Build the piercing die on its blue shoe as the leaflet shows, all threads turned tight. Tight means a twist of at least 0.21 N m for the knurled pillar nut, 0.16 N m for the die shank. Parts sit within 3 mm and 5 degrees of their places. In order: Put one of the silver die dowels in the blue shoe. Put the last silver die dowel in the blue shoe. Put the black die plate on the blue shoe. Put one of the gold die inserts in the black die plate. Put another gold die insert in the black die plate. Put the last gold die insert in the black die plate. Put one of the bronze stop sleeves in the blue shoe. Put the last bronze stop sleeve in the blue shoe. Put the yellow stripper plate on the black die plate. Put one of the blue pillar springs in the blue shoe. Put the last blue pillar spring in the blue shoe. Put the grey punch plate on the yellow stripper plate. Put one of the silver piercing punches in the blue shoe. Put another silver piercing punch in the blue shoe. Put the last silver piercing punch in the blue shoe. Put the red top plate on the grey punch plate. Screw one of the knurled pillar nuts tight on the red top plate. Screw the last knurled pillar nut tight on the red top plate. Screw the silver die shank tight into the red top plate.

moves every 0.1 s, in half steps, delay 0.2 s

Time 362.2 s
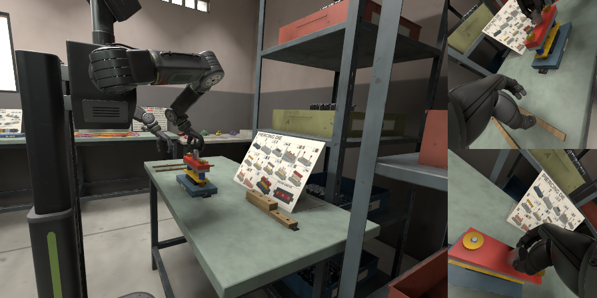C510 R468549502499600498600501506023t511522604i520556605m505559606r492536547l482535543e479463450 L416561557500600500401500511043t513489605i520433605m505432605r492466556l482467550e330483541

hold
R497498497500502500500
hold
hold
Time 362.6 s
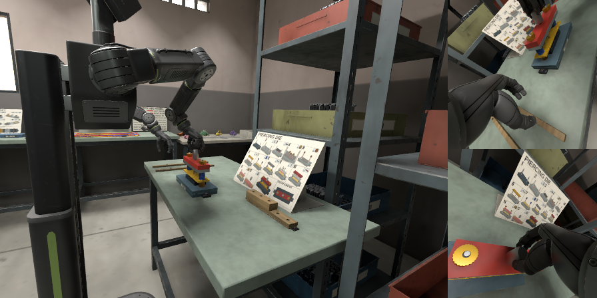C510 R468549502499600498600500494023t512522604i520557606m505558606r492536547l482535543e477462451 L417561556500600500401500511043t513489605i520433605m505432605r492466556l482467550e330483541

R519498501502492500500t502506499i499496499m500496499 Le508488506
R539494509504484501500t501500500i500499500m500499500e531506482
R547494513504480499500t501500500i500502500m500502500e537512476
R545498514504478499500t500504499i501505500m500505500e533518477
